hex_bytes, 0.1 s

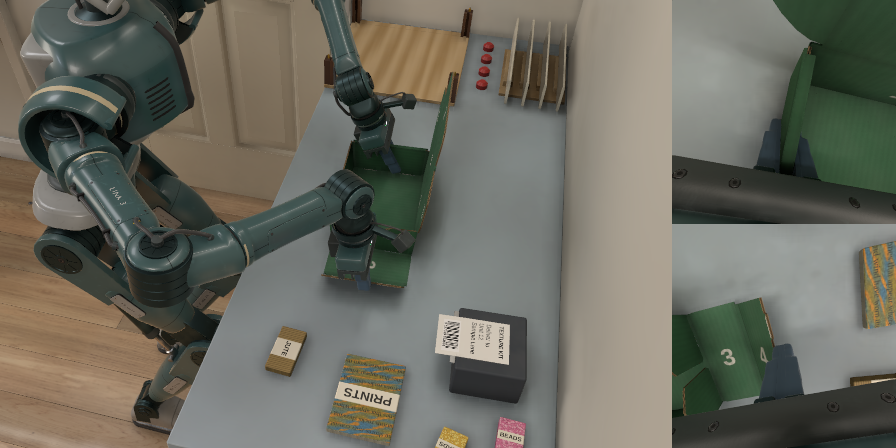R 49 928 747, 14 99 -2, -21 1 -98, 0. L 127 973 1102, 43 90 -7, -19 1 -98, 9. Base. Camera 995, 0 72 69, 100 0 0

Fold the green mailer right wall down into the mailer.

80B7717D58788057F9FF8800800800800800800FFF800800800
